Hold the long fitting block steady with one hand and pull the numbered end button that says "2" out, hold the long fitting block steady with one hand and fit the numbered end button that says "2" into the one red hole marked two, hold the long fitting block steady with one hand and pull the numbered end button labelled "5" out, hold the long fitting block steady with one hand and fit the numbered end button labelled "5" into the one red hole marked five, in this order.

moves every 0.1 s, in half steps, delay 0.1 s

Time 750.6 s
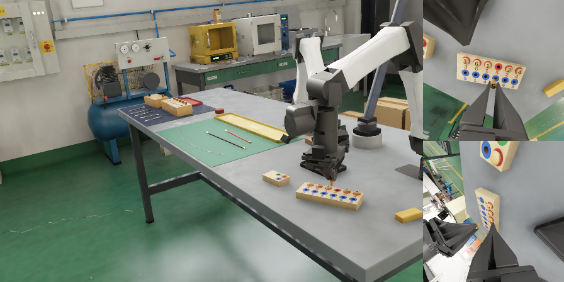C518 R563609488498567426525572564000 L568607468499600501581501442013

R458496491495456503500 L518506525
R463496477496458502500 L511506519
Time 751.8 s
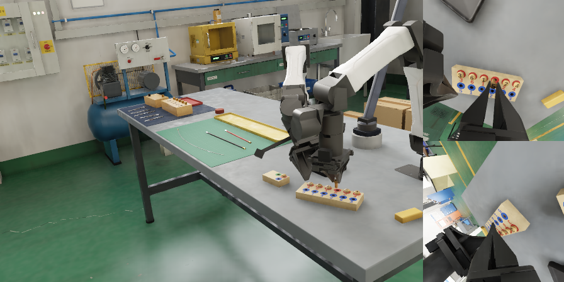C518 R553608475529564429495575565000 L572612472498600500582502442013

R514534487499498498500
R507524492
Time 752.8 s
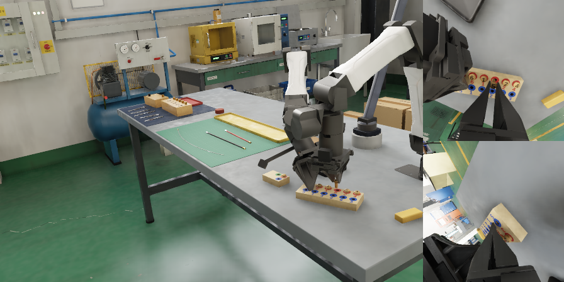C518 R556617474530565430495575566000 L572612472498600500582502442013

R520640629576514478500
R523634626
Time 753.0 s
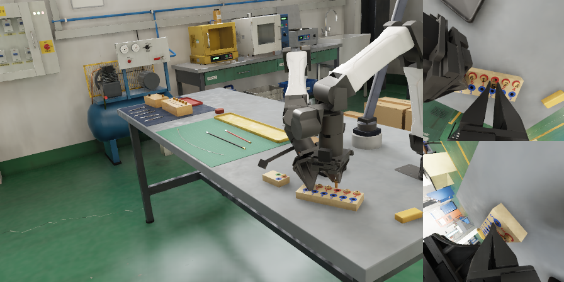C518 R556618474530565430495574567000 L572612472498600500582502442013

hold
hold
L500504496500500500500
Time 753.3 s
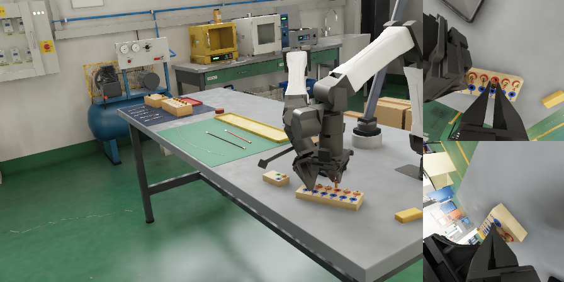C518 R556619475530566431495574568000 L572612472498600500582502442013

L503506492
L501506493
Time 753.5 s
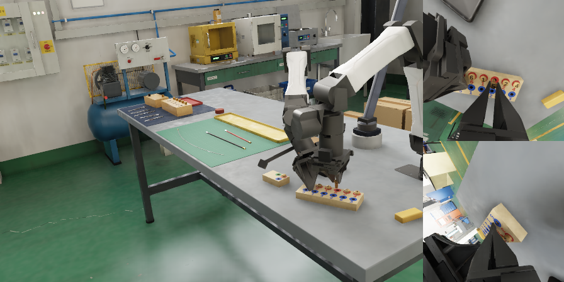C518 R556619475530566431495574568000 L572612472498600500582502442013

L500506496
L499506498
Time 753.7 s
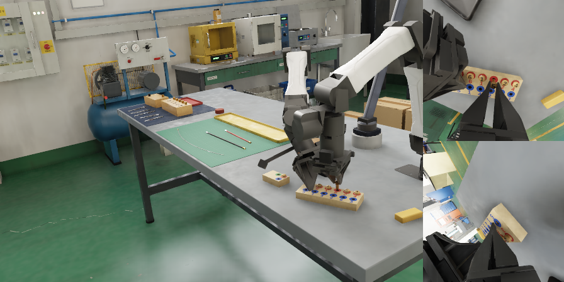C518 R556619475530566431495574568000 L572612471498600500582502442013

L500508500
L498508501
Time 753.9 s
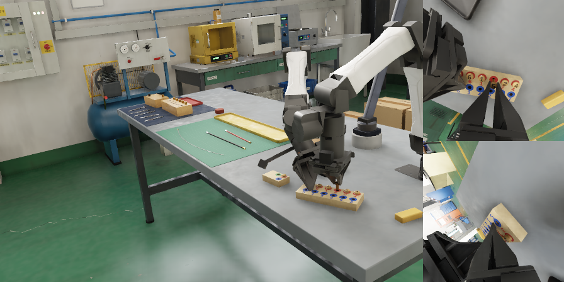C518 R556619475530566431495574568000 L572613471498600500582502443013

L498510501
L499510498
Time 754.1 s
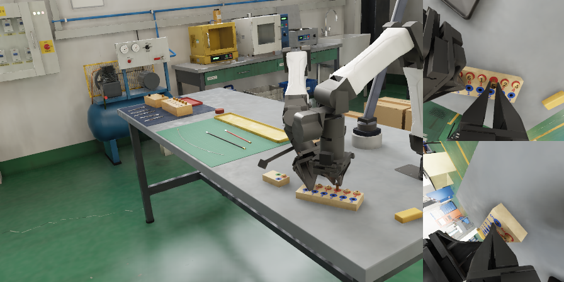C518 R556619475530566431495574568000 L572613471498600500582502442013

L499510498
L500506500
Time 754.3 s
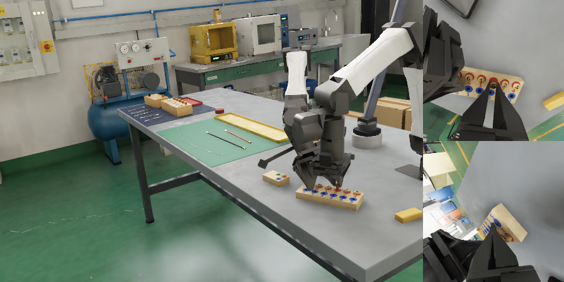C518 R556619475530566431495574568000 L572614471498600500582502442013

hold
hold
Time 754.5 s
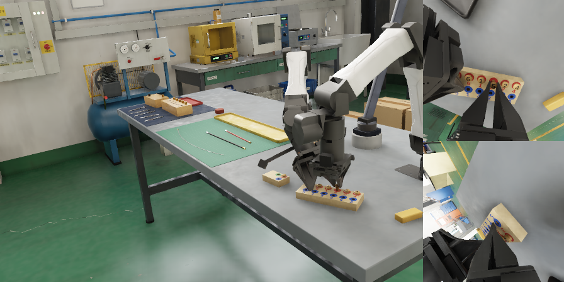C518 R556619475530566431495574568000 L572614471498600500582502442013

hold
L500508500
L498514501500500500500
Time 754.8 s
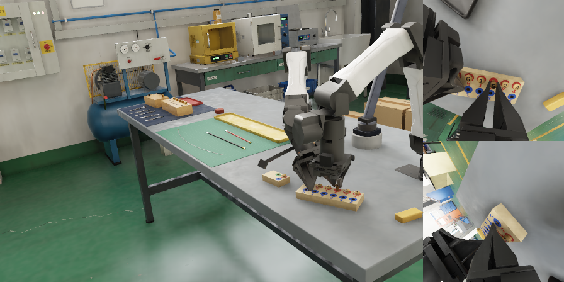C518 R556619475530566431495574568000 L572615471498600500582502442013

L498518501
L500522500
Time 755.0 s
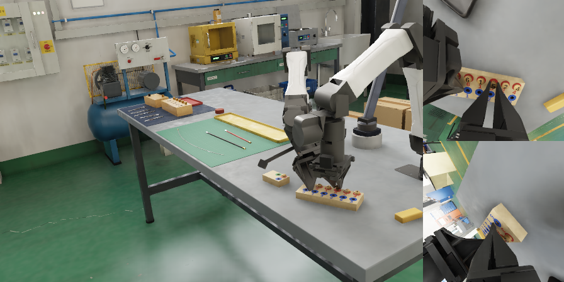C518 R556619475530566431495574568000 L572615471498600500582502442013

L500524500
L500522500
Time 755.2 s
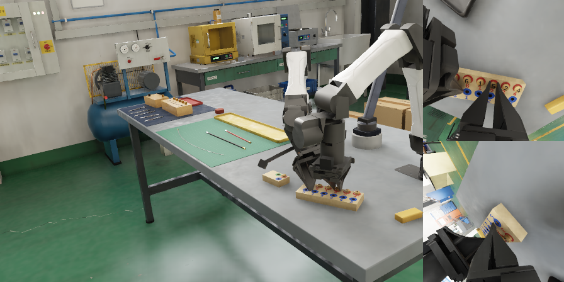C518 R556619475530566431495574568000 L572617471498600500582502442013

L500520500
L499518498
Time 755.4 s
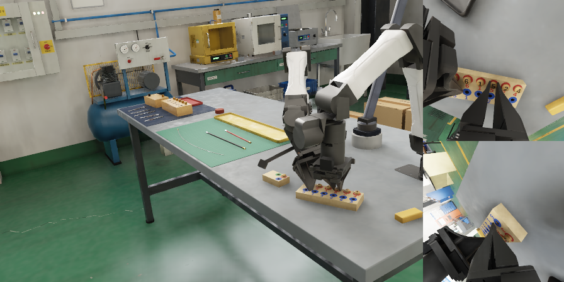C518 R556619475530566431495574568000 L573617471498600501582502442013

L497506497
L497496499
L499494498
hold
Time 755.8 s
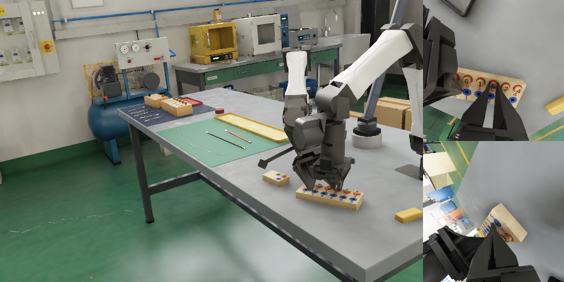C518 R556619475530566431495574568000 L572617471498600501582502442013

hold
hold
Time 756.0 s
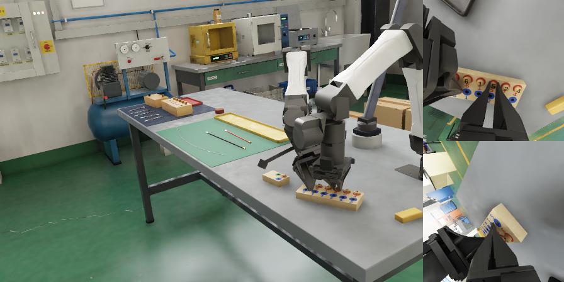C518 R556619474530565431495574567000 L572617471498600501582502442013

L500504500
L501508502501500497510
L501508502501500497507
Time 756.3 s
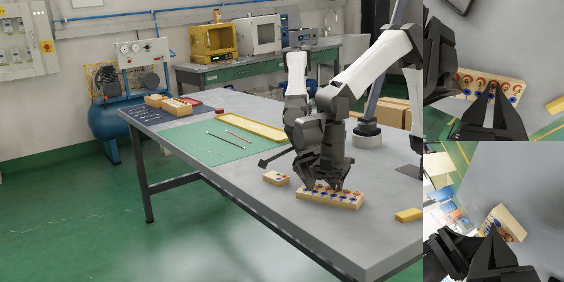C518 R556619474530565431495574567000 L572617471498600501582502442013

hold
L504506498
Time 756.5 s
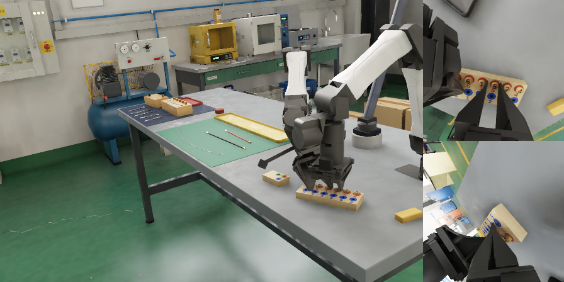C518 R556619474531565431495574567000 L572617471498600501582503442023

R521626622570514481500 L502502499
R516608601560512483500 L502486499500500500500
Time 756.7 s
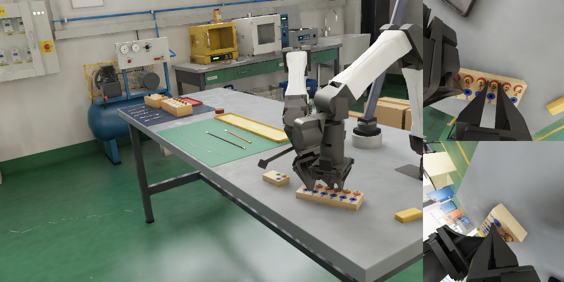C518 R556619474531565431495574567000 L572617471498600501582502442020

R509588577547510487500 L502468499
R507566554534508488500 L501460497
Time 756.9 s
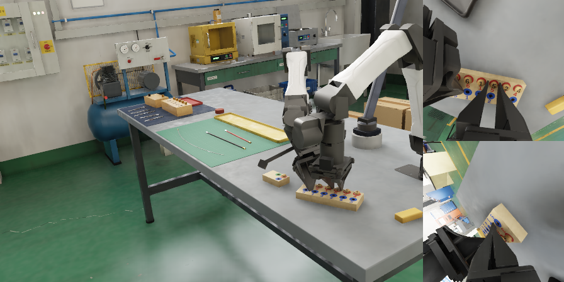C518 R556618474530565430494574567000 L572616471499600501582502442020

R506548537524506491500 L504464494498500501500
R504522518513504494500 L508464488
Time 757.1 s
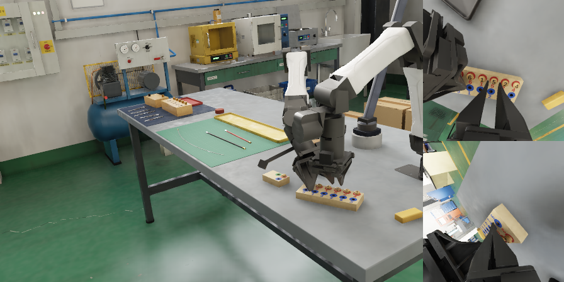C518 R555617473530564429494575565000 L572613471498600501582502443020

R500500504504502498500 L509460482498500501540
R499480503504502498500 L508456479
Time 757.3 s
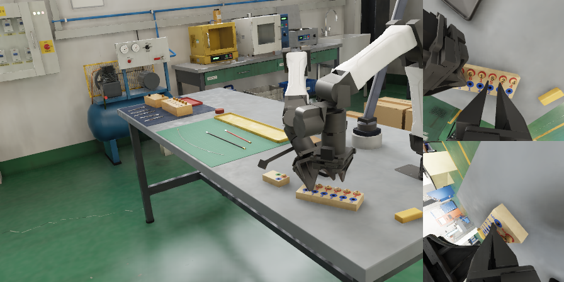C518 R555616473531563428494577564000 L573609470498600501582502443020

R497462503504502498500 L507454477
R498458510 L507454477
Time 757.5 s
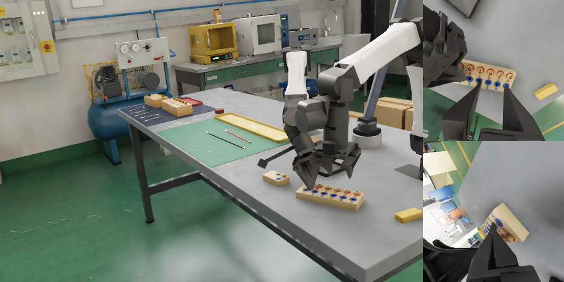C518 R555614473531563429494576564000 L574605468498600500582502443057

R498460514502502499540 L508454479
R496456520 L509454481
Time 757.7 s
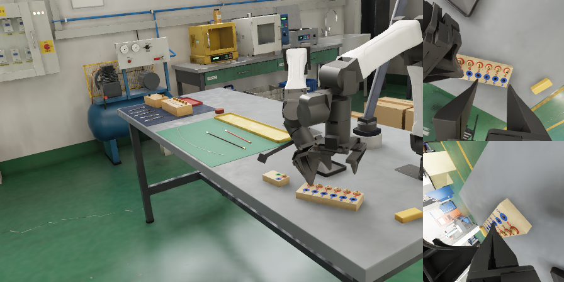C518 R555611473531563429494576565000 L574602466498600500582502443060

R493450523500500500500 L509456481
R493446528 L508462483
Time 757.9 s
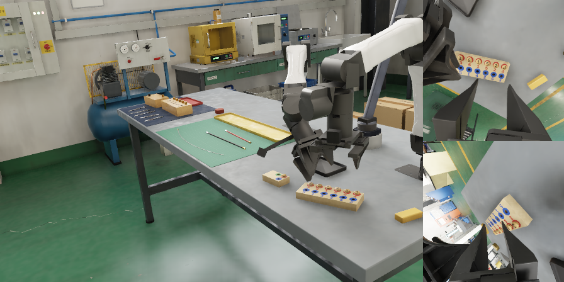C518 R555606475530563429494576565040 L575596464498600500582502443060

R496448529 L506470489
R498456523 L506482493
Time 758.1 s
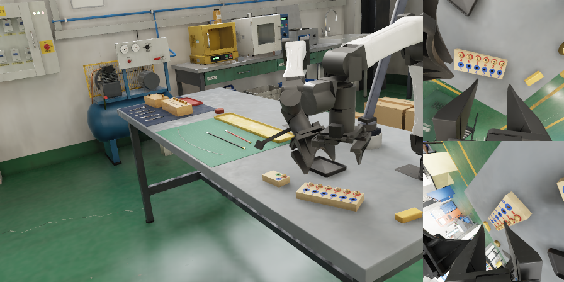C518 R554601477530563429494576565040 L575593462498600500582502443060

R499466516
R500480509 L502496499
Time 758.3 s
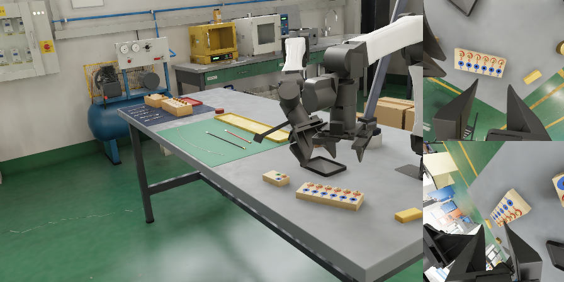C518 R554597479530563429494576565040 L576592462498600500582502443060

hold
hold
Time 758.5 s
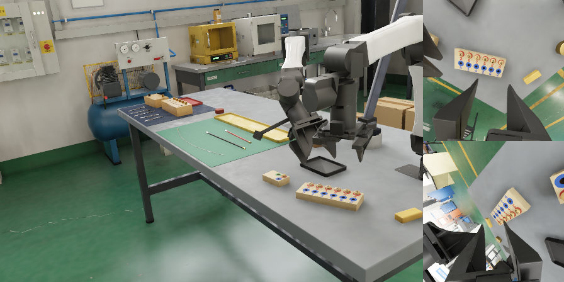C518 R553596480530563429494576565040 L576592462498600500582502443060

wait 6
R501496502
hold
hold
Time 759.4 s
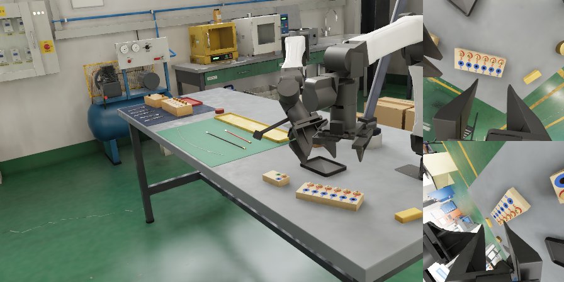C518 R553595480530563429494576565040 L576592462498600500582502443060

hold
hold
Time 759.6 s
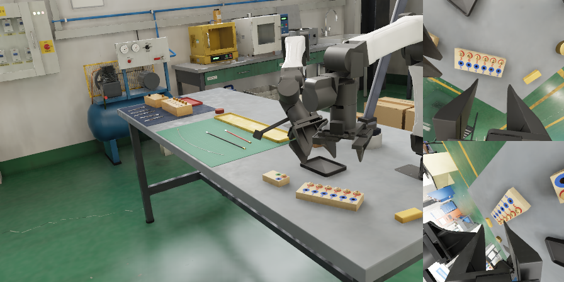C518 R553595480530563429494576565040 L576592462498600500582502443060

hold
hold
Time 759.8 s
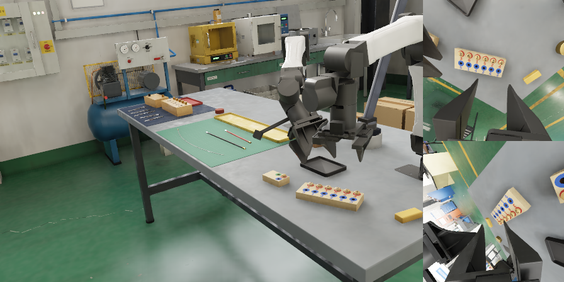C518 R553595480530563429494576565040 L576592462498600500582502443060

done
